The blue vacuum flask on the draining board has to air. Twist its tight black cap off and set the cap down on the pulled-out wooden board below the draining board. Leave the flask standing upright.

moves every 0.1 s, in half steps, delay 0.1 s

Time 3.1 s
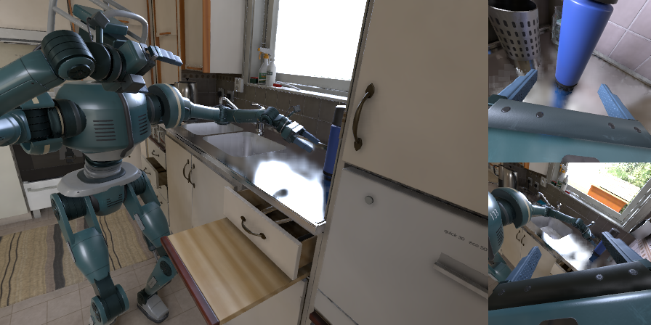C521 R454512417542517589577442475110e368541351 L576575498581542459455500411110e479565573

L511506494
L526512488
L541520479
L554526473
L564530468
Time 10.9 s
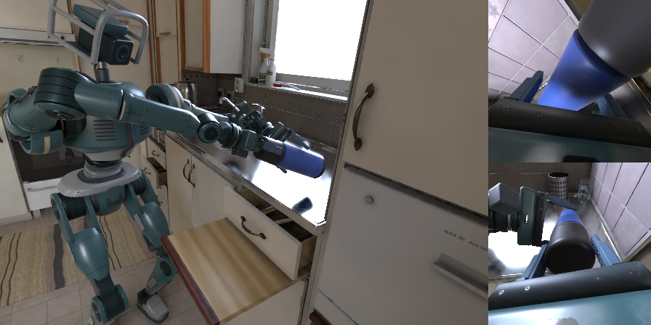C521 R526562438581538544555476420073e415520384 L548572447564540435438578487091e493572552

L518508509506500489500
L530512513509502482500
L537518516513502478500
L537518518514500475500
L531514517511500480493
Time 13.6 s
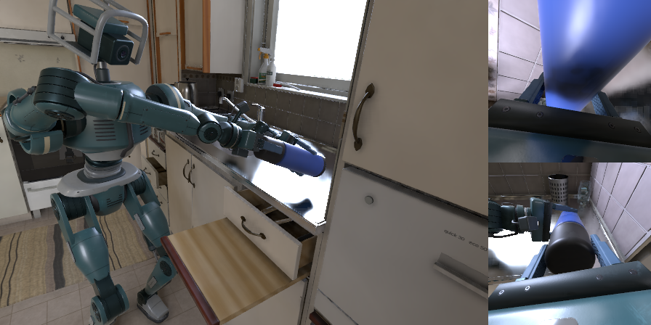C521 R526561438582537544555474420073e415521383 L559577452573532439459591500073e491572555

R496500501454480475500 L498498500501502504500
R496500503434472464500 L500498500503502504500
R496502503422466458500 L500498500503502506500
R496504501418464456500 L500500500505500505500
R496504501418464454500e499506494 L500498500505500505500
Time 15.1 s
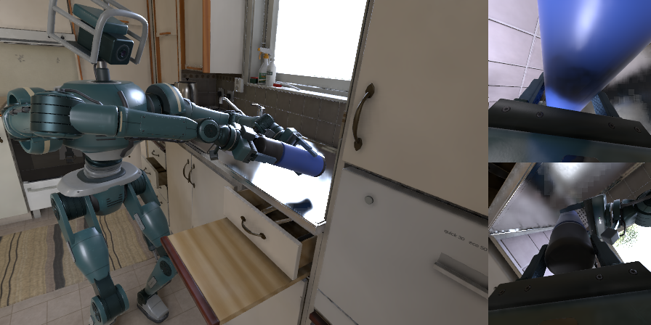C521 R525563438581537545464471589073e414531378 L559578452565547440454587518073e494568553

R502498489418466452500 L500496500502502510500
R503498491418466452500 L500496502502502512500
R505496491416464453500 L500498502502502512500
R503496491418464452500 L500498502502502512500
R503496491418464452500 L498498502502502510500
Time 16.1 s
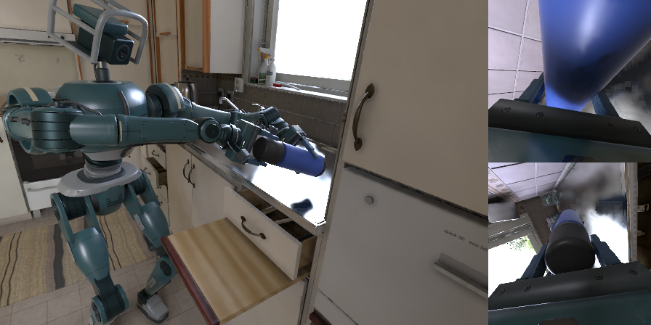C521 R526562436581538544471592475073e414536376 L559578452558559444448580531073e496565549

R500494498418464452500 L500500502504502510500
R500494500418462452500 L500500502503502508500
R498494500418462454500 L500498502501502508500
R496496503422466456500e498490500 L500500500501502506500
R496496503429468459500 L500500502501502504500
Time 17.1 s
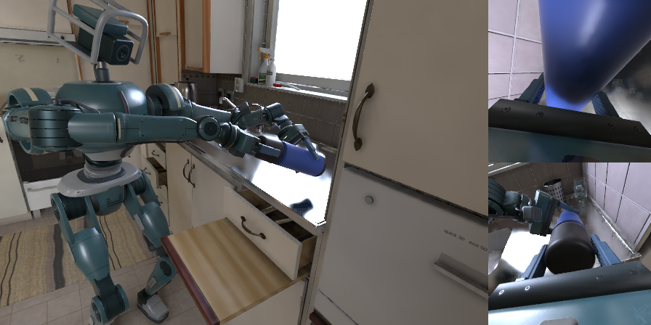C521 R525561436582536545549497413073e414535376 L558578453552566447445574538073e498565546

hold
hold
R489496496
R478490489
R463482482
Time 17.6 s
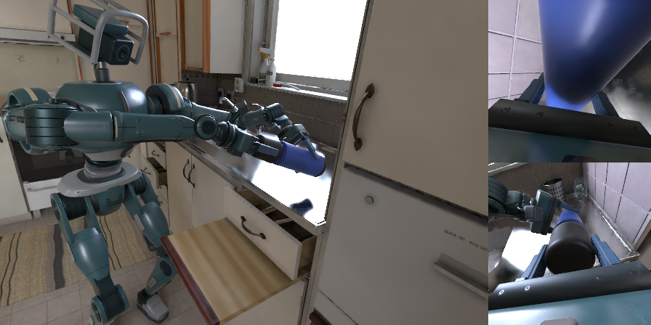C521 R523560436582536545549497413073e412534375 L558579453552566446445574538073e498565546

R452480475
R438486469498500502500
R430500469497500507500e441482461 L500498502
R442534477494500515500e457486474 L509496505498498502500
R455566487490502526500 L520494509496496503500
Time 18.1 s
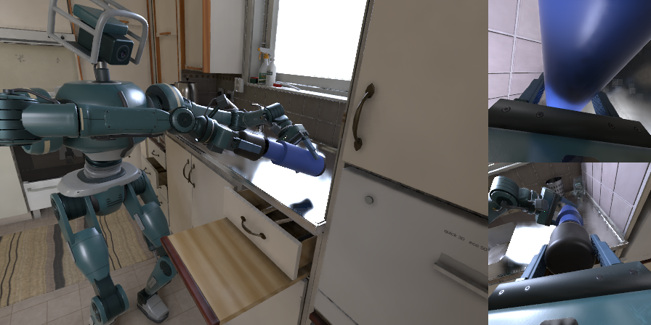C521 R509557428581538544548497413073e400530365 L559578453552566447445574538073e498564547

R468576493487502532500 L531494515491492506500
R475570494487502534500 L535488519485486508500
R477568498487502534500 L536488521479482509500
R477568498487502534500 L533490517475478510500
R475566496487504532500 L531492517475478510500
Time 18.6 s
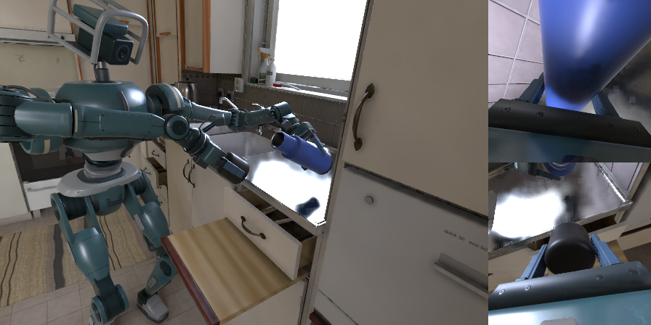C521 R500576426567565537547501412073e400528366 L567577457554564445437574524073e497565547

R475564494485504533500 L527492516476478512500
R477564494485504533500e530494526 L525492518476478512500
R477564496485504533500 L525492518475478510500
R475564496485504533500 L525492520475478510500
R473564494485504533500 L525492520476478512500
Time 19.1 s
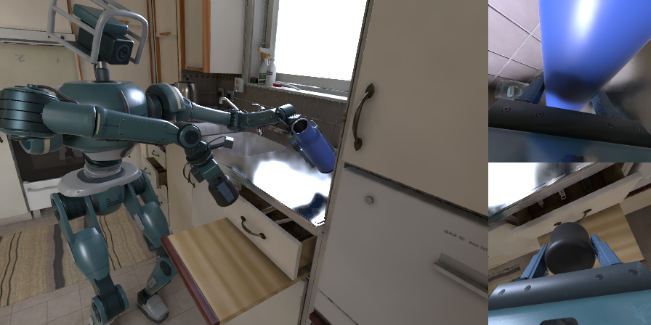C521 R493594424544587524543503410073e407528372 L575575461560557443428569492073e496566549

R475562494485504533500 L525494520478478512500
R475562494485504533500 L525494520477476510500
R476564492485506531500 L524494523475476510500
R476568492485506531500 L522494523475478510500
R476580492486504527500e534534537 L522494525475478510500
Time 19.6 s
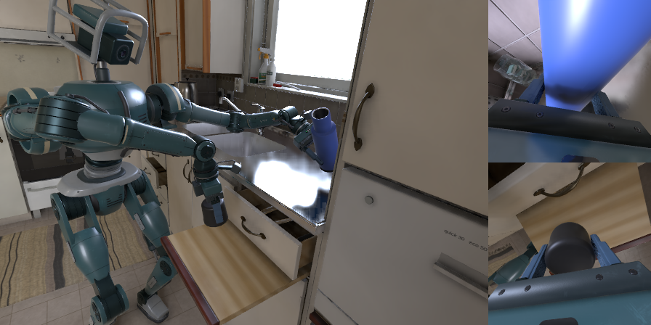C521 R486612422516598509537502407073e417533380 L582574467567550445426555461073e495567550

R481590493489502520500 L522496525476478512500
R489586496494502511500 L522494525478478512500
R496574499 L520496525477478510500
R498552498 L518498525475478510500
R498530500 L519498527475478510500
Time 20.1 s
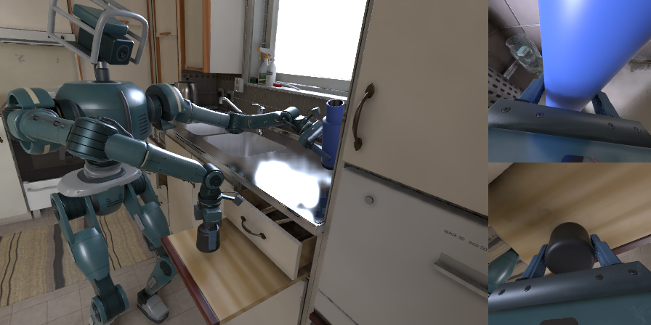C521 R482634420500600500534500406073e423545388 L588573474573546450433536435073e495569551

R500512500 L519496527477478510500
L519500527478478512500e498500502
L521506529478478512500
L521514531477478510500
L519532527481482507500
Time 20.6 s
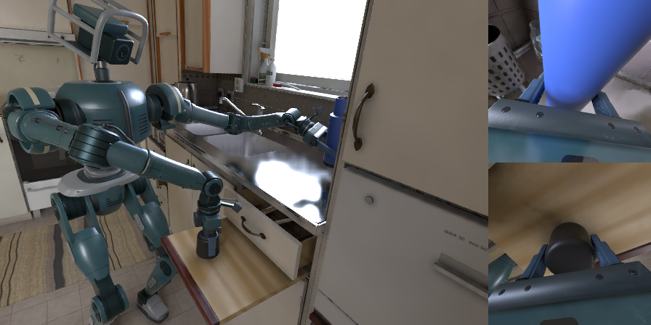C521 R482638420500600500535500406073e424548388 L594574482579543456447512416073e494570551

L516544522488488504500
L508542511
L501526504498500500500
L498510502
hold
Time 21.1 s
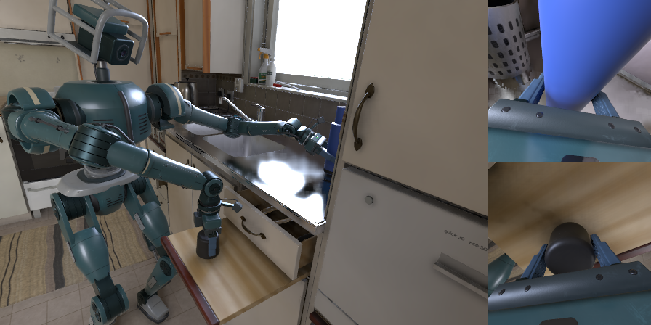C521 R482638420500600500535500406073e424548388 L597584487581542459455501411073e492574552

hold
hold
L500500498
L500504498502500500500
R500500500 L498506500
L498506500
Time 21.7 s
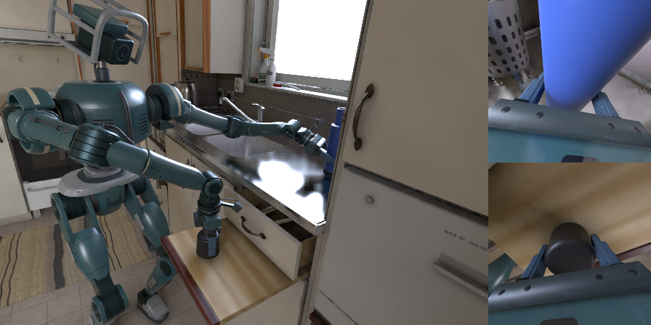C521 R482638420500600500535500406073e424548388 L597585487581543460455502411073e492574551

L500506500
L500510500
L500498500
hold
hold
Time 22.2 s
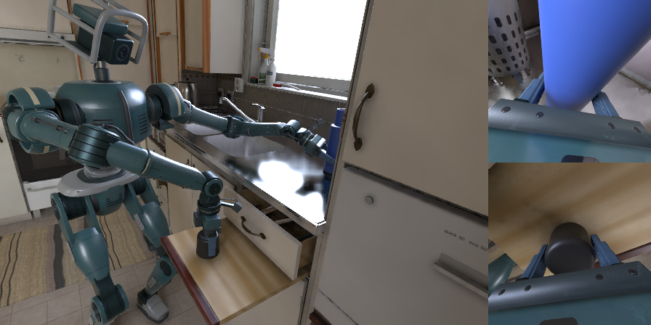C521 R482639420500600500535500406073e424548388 L597585487581543460455502411073e492574551

hold
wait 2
L500500500500500500510
L500500500500500500509
hold
hold
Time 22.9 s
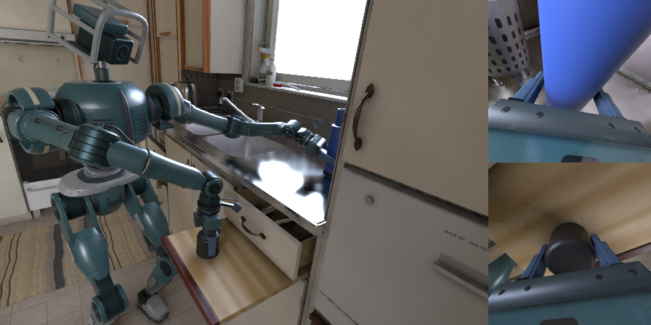C521 R482638420500600500535500406073e424548388 L597585487581543459455502411082e492574551

hold
hold
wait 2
L500502500
hold
hold
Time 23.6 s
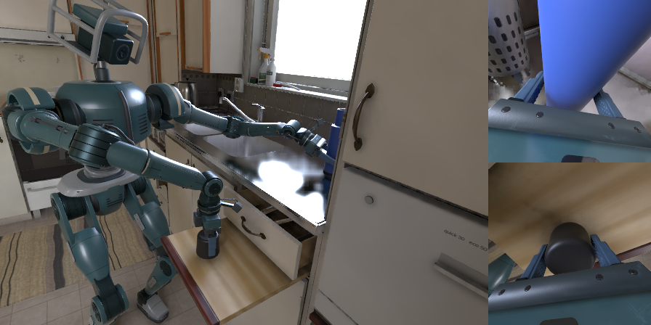C521 R482638420500600500535500406073e424548388 L597585487581543459455502411082e492575551

hold
R500502500 L500500500500500500528
R500506500
R500508500
R500508500
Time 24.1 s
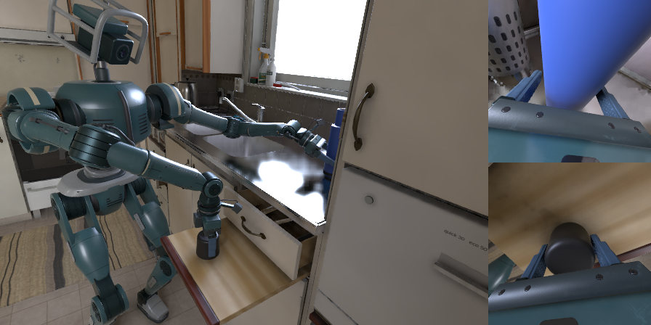C521 R482639420500600500535500406073e424549388 L597586487581543460455502411101e492575551

R500508500
R500508500
R500500500
hold
hold
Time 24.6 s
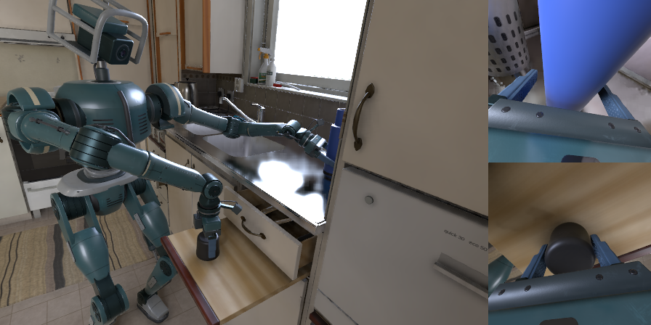C521 R482640420500600500535500406073e424549388 L597586487581543460455502411110e492575551

hold
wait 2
R500500500500500500510 L489494506
R500498500500500500537 L476486512
R500486500 L455474523
R500470500 L438464532
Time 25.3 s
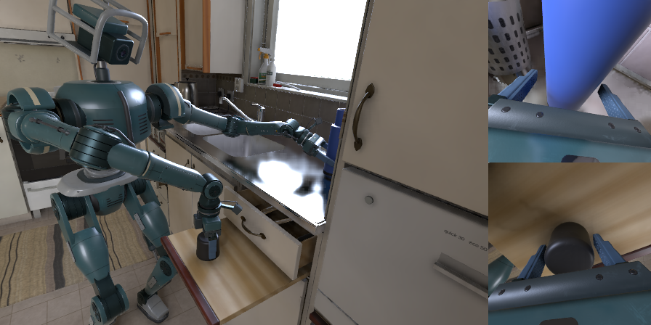C521 R482640420500600500535500406085e424549388 L595584488581543460455502411110e491574554

R500444500 L431458535
R500422500 L432460533
R500414500 L449470522
R500418500 L467482511
R500438500 L485494504
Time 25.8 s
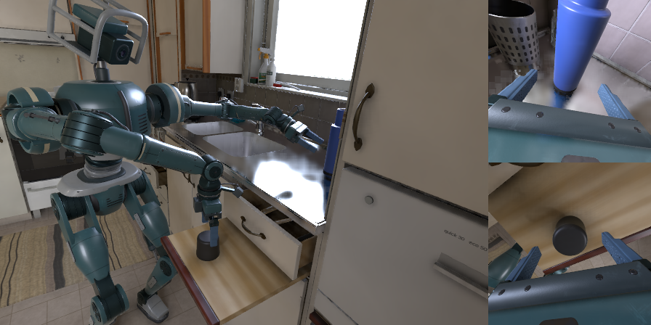C521 R482624420500600500535500406110e422539386 L578574496581542460455502411110e482557573

R500462500 L494498503
R500482500
hold
hold
hold
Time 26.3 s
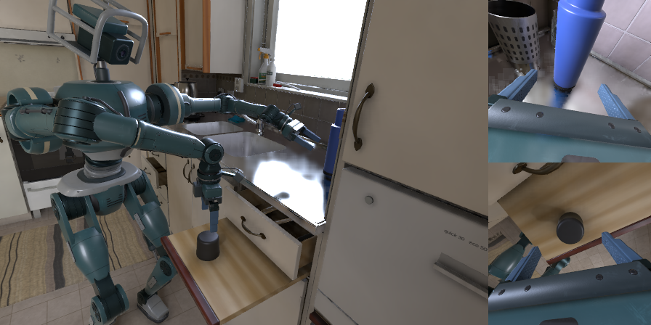C521 R482614420500600500534500406110e420534385 L576573497581542460455502411110e480551575

hold
hold
hold
hold
hold
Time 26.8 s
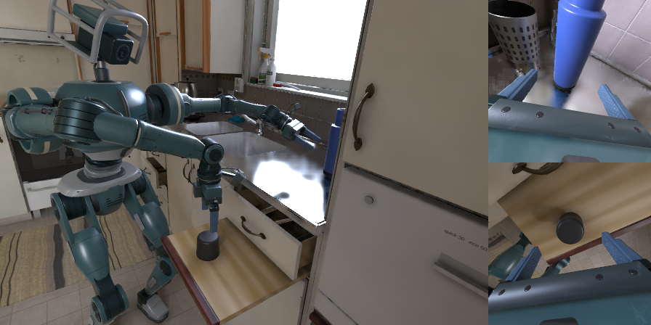C521 R482614420500600500534500406110e420534385 L576573497581542460455502411110e480551575

hold
hold
hold
hold
hold
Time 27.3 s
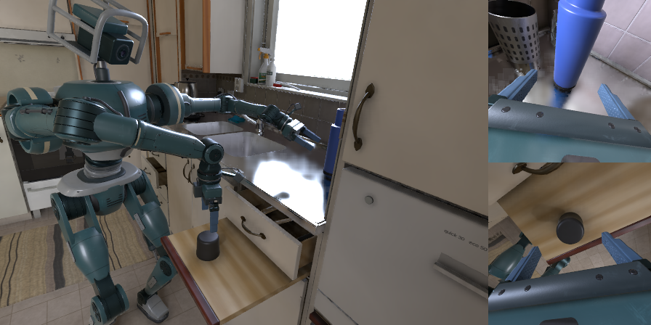C521 R482614420500600500534500406110e420534385 L576573497581542460455502411110e480551575

done
